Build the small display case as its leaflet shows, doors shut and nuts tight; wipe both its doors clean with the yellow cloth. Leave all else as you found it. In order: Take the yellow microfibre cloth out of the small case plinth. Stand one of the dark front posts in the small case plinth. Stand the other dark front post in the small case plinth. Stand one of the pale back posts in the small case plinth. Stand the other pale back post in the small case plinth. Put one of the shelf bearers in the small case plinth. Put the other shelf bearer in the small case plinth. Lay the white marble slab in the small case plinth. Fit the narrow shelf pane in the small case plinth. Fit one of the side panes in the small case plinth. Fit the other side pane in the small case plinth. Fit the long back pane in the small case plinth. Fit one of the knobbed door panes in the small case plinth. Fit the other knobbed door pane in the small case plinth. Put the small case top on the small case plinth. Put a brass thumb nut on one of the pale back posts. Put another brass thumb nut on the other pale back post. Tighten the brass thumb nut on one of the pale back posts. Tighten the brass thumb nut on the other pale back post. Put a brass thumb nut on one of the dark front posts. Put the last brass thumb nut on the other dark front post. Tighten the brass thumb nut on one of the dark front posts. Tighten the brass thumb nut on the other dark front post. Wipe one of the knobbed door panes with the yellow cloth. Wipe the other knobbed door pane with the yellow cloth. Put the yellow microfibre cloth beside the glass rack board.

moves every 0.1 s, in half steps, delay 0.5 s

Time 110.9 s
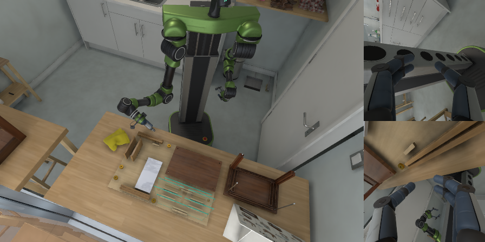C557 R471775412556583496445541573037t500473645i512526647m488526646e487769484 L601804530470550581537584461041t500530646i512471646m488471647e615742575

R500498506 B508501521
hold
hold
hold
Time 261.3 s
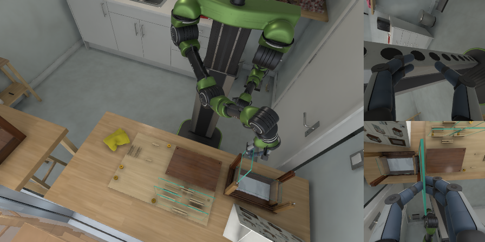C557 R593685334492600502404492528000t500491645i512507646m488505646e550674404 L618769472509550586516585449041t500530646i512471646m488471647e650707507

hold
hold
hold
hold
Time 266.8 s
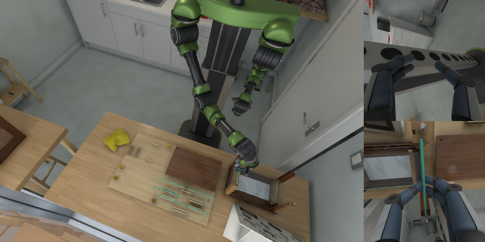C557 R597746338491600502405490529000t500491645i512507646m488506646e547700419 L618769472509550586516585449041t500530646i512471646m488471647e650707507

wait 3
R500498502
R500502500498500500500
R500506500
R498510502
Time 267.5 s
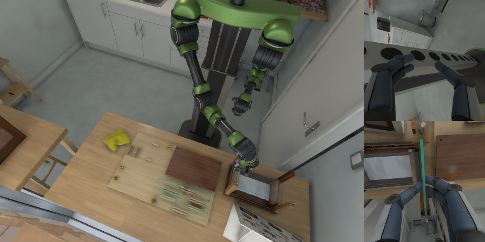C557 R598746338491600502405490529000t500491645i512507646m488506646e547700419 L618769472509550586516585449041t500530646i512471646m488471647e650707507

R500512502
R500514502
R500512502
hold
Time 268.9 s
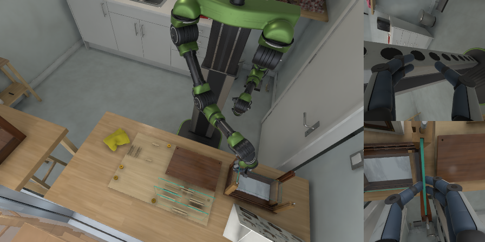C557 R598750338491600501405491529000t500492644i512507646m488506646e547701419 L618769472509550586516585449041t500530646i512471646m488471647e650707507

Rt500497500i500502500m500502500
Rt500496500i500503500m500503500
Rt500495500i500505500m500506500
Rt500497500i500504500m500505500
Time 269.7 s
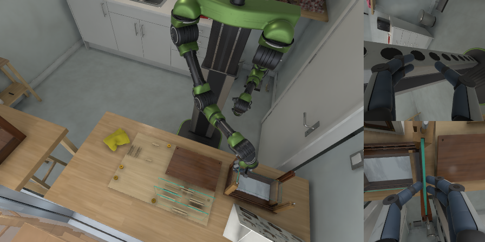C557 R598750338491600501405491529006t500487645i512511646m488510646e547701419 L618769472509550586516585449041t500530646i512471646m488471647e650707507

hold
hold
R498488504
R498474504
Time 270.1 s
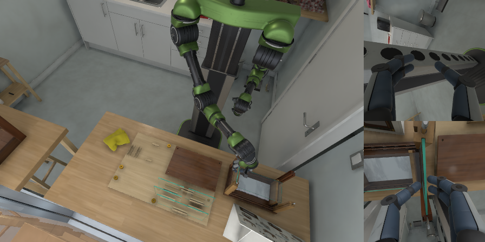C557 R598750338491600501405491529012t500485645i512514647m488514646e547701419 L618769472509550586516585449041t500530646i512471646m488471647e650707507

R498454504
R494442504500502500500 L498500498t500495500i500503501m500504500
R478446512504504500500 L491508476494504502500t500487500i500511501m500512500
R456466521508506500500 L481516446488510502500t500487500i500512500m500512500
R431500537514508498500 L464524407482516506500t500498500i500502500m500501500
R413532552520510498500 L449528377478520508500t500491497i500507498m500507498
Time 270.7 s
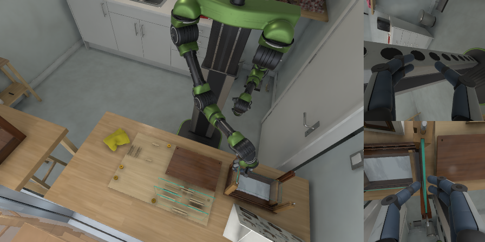C557 R598748338491600501405491529013t500484646i512514647m488514646e547701419 L618769472509550586516585449041t500530646i512471646m488471647e650707507

R397562570524512497500 L429528356474518509500t500497500i500504500m500504500
R388578586526512495500 L415524348474516511500t500493498i500506499m500505499
R384584600526512491500 L403516350474514515500t500486494i500511496m500511496
R384584608524514491500 L397508352476512517500t500498500i500502500m500501500
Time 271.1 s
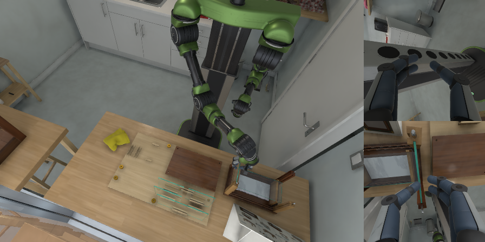C557 R594740340491600503405490531013t500484646i512514647m488514646e546701419 L617770467511553584514583446020t500518646i512481647m488481647e649710505

R386580616522514488500 L391502356478508518500t500505502i500498501
R385578620520516488500 L387496358480506518500t500509504
R387572624516518488500 L385490358480506518500m500498501
R389568628512518490500 L385484360480506518500
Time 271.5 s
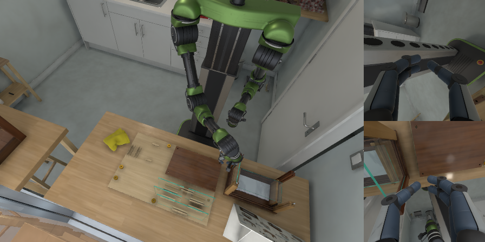C557 R580748348493599515407488535013t500484646i512514647m488514646e537711425 L608775446516563576505576436013t500514645i512484646m488485646e644722489

R395564634510518492500 L385476360480504518500
R405560640506518494500 L385470362482504518500
R417558648504516498500 L387462362482504518500
R431556657504514502500 L387458364482504518500
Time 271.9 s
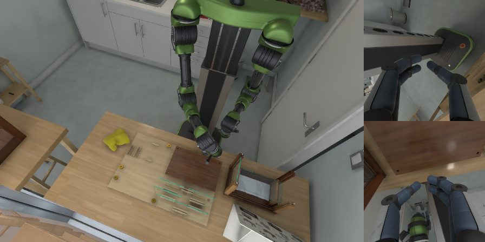C557 R559763368502596528410490542013t500484646i512514647m488514646e525724440 L589776419513574566494567426011t500514645i512486646m488486646e632732469

R441552663502512506500 L387454364482504518500
R448548667502510510500 L387452366484504518500
R452540669502508514500 L387448368482504518500
R454532671502506516500 L387444370482504518500
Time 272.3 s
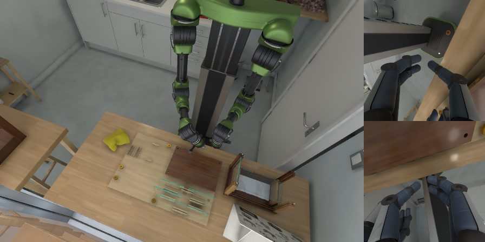C557 R542773389510594532414492550013t500484646i512514647m488514646e516733462 L571773395507581558486558420013t500515646i512486646m488486646e619736449

R456524673502506518500 L387438370480504516500
R456518675504504520500 L389434370478504516500
R460510675505504524500 L391430372478504518500
R460502673507502524500 L393428374476504517500
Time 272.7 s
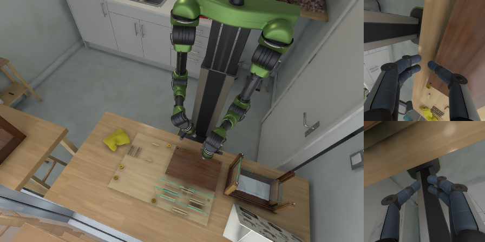C557 R531782415509594532418489556013t500484646i512514647m488514646e514736490 L553766372501587550479549415013t500516646i512485646m488486646e605734430

R464494669509500526500 L395424372474504517500
R469488661509498524500 L397424372472502517500
R475484640510498522500 L403424368470500519500
R482484612508498516500 L409428370468500519500
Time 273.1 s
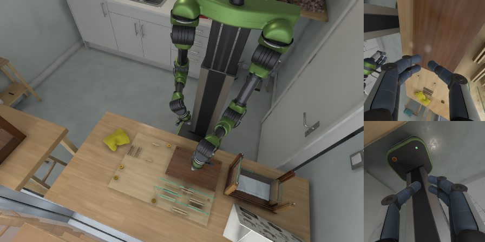C557 R523786443501595533421481559013t500484646i512514647m488515646e517730518 L534756350495591540473538411013t500516646i512485646m488486646e592726412

R488488572506498510500 L420442382468498519500
R495492538 L432462401472498517500
R500496514502500504500 L455496437480498514500
L475524467
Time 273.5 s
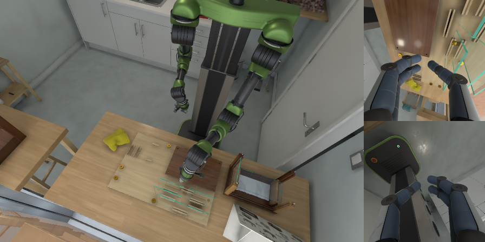C557 R517786470489592536425468558013t500484646i512514647m488515646e522717542 L517745329487595528468523408013t500516646i512485646m488486646e581713398

L490532492
hold
hold
hold
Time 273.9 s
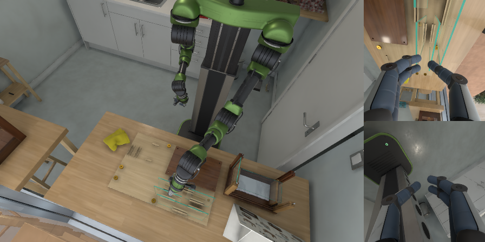C557 R514784481483591539427462556013t500484646i512514647m488515646e526707552 L504736310478597513467505406013t500516646i512485646m488486646e573700388

hold
hold
hold
R502500500
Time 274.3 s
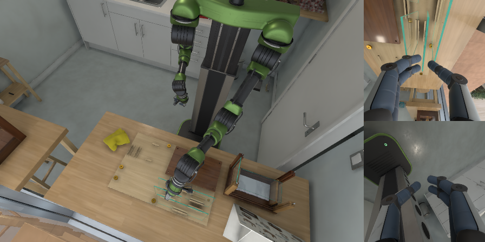C557 R514784481482590539427461556013t500484646i512514647m488515646e524706553 L501740307476597509467501406013t500516646i512485646m488486646e572698387

R504502500 L504498500
hold
hold
R502500500
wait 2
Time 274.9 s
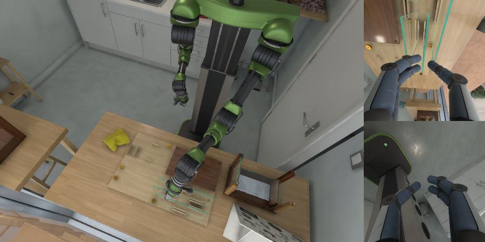C557 R514784481482590539427461556013t500484646i512514647m488515646e524706553 L501740307476597509467501405013t500516646i512485646m488486646e572699387

L502508502
L502520504
L500534504498500500500
L500542506
L498548504
L498550506
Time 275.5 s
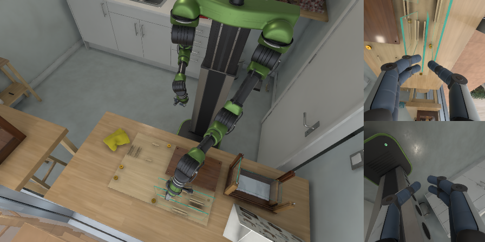C557 R515784481482590539427461556013t500484646i512514647m488515646e523707553 L502740307476597509467501405013t500516646i512485646m488486646e572698387

L498544504
L498536504
hold
L500510502
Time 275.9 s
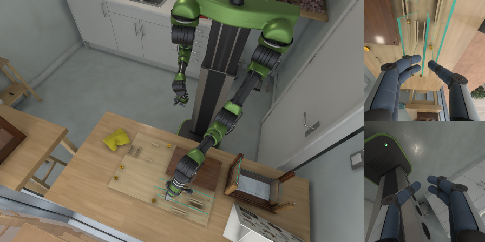C557 R515784481482590539427461556013t500484646i512514647m488515646e523707553 L501745307476597508467500405013t500516646i512485646m488486646e573699388

hold
Lt500495500i500503501m500503501
Li500504501m500504501
Lt500495500i500505500m500505500
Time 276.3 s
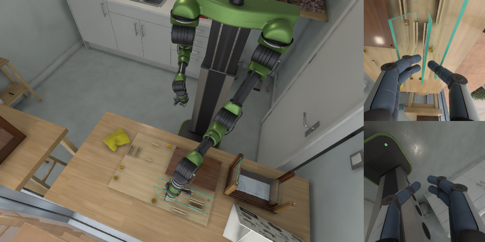C557 R515784481482590539427461556013t500484646i512514647m488515646e523707553 L501752307476597508467500405013t500516646i512485646m488486646e573700388

Lt500495500i500506500m500506500
Lt500495500i500506500m500506500
Lt500499500i500506500m500503500
Lt500490495i500508496m500508496
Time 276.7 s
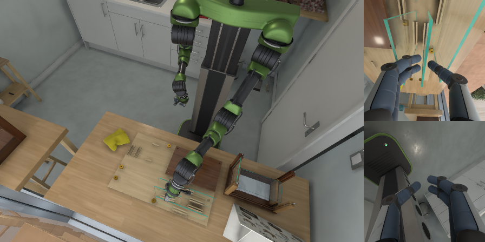C557 R515784481482590539427461556013t500484646i512514647m488515646e523707553 L501754308476597508467500405012t500515646i512486646m488486647e573700388

Lt500479488i500515492m500515492
Lt500472482i500520488m500521488
hold
Lt500474484i500521489m500521489
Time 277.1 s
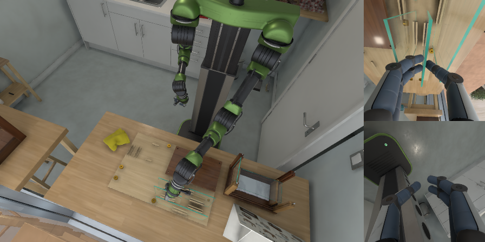C557 R515784481482590539427461556013t500484646i512514647m488515646e523707553 L501754308476597508467500405001t500509646i512491647m488491648e573700388

hold
hold
hold
hold
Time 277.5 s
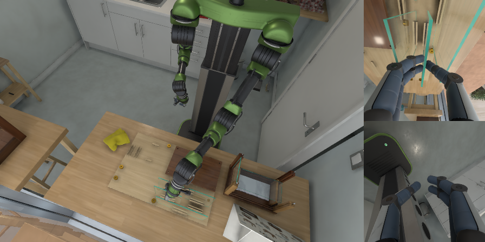C557 R515784481482590539427461556013t500484646i512514647m488515646e523707553 L501754308476597508467500405000t500508645i512493647m488493646e573700388

hold
L502494500
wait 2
L502490500508502498500
L502482500514504496500
L502458500514504496500
L502434502
L504410502
L504398502
L504396502
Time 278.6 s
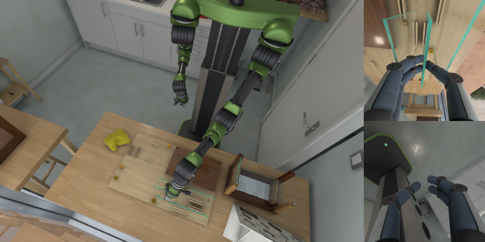C557 R515784481482590539427461556013t500484646i512514647m488515646e523707553 L501754307476597509467501406000t500507645i512493646m488493646e572699388

L504396502
L504398502
L504396502
L504398502
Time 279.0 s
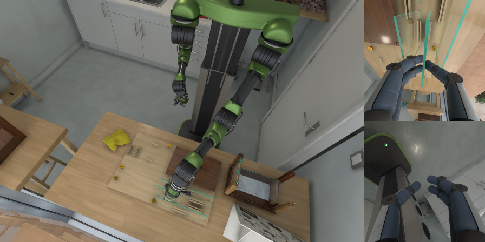C557 R515784481482590539427461556013t500484646i512514647m488515646e523707553 L500745307478596515466507406000t500507645i512493647m488493646e571695385

L504398502
L508398502502500500500
L518400502504498502500
L546404493508492502500
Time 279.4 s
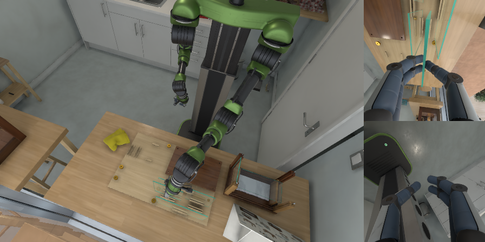C557 R515784481482590539427461556013t500484646i512514647m488515646e523707553 L501729307478596515466507406000t500507645i512493647m488493646e570692383

L578414484512486502500
L617426468512478502500t500475485i500522488m500522488
L647438459510470500500
L667450453508464498500
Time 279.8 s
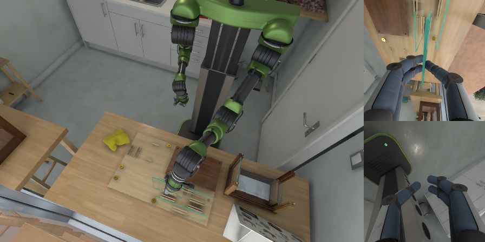C557 R515784481482590539427461556013t500484646i512514647m488515646e523707553 L501713307478596516466507406000t500507645i512493647m488493646e568687381

L677460454506460498500
L681468458502458496500
L683474464500458496500
L685480472500456496500
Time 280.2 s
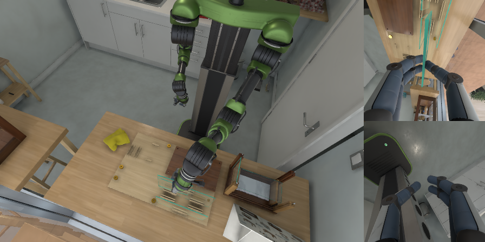C557 R514784481482590539427461556013t500484646i512514647m488515646e523707553 L511699305475595519472511405000t500507645i512493647m488493646e572683376

L686484480500456498500
L688486488498454498500
L688486496498454498500
L688486504498452496500
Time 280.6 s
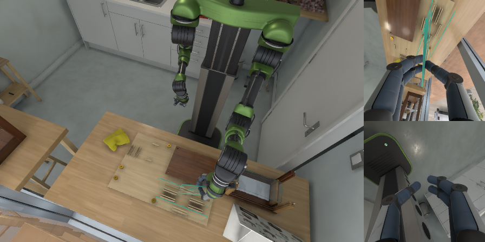C557 R515784481482590539427461556013t500484646i512514647m488515646e523707553 L538692298472595516493515401000t500507645i512493647m488493646e584686371

L688484512496452496500
L686482518496452496500
L686482522494452498500
L683480528492452498500
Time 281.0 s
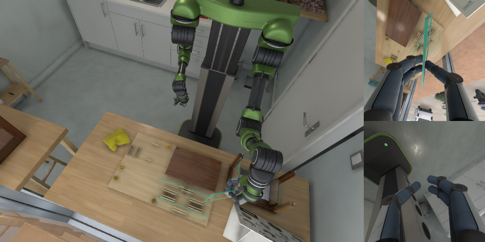C557 R515784481482590539427461556013t500484646i512514647m488515646e523707553 L568690294470595508517514402000t500507645i512493647m488493646e598691369

L681478534490452498500
L681476540490450496500
L679476546490448496500
L677482554490446496500
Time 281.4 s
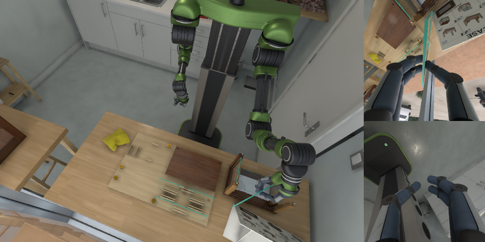C557 R515784481482590539427461556013t500484646i512514647m488515646e523707553 L598688295470595498543512410000t500507645i512493647m488493646e612696370

L673490558490444496500
L657510561494446498500
L633534561500450500500
L591562554508462504500
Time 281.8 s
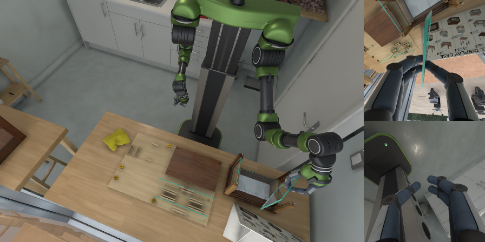C557 R515784481482590539427461556013t500484646i512514647m488515646e523707553 L628685299473595486565507425000t500507645i512493647m488493646e626699373

L553576543512474508500
L521576528
L506564516
L500540508
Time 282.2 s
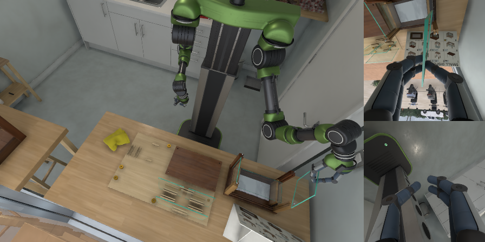C557 R515784481482590539427461556013t500484646i512514647m488515646e523707552 L656684308481594473585503448000t500507645i512493647m488493646e638702377

L498518504500498500500t500476486i500523487
L498504504
hold
hold
